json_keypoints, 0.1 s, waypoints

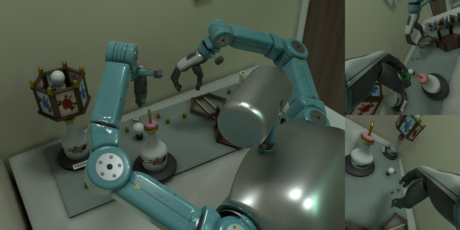R 578 -220 212, 0 0 -100, 87 50 0, 48, tips 15 15 125, 24 79 126, 6 78 125. L 575 27 306, 0 0 -100, -58 82 0, 23, tips 15 -27 124, 24 -64 126, 6 -65 125. Base. Camera -67 679 927, 50 -62 -60, -80 -60 -5
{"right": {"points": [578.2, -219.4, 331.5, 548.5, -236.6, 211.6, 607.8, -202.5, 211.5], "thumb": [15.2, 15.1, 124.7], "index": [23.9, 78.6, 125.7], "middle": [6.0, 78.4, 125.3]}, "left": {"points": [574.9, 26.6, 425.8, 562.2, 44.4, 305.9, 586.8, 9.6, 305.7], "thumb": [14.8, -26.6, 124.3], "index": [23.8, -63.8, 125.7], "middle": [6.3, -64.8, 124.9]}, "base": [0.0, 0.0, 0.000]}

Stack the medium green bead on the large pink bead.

{"right": {"points": [577.6, -218.4, 331.9, 547.6, -236.1, 212.0, 607.0, -202.0, 211.7], "thumb": [14.8, 15.6, 124.7], "index": [23.9, 78.7, 125.7], "middle": [5.9, 77.6, 125.2]}, "left": {"points": [566.5, 7.9, 427.8, 557.7, 19.9, 307.8, 574.6, -3.5, 307.7], "thumb": [16.8, -41.3, 120.4], "index": [23.0, -56.6, 123.3], "middle": [6.1, -58.7, 122.7]}, "base": [0.0, -0.1, 0.000]}
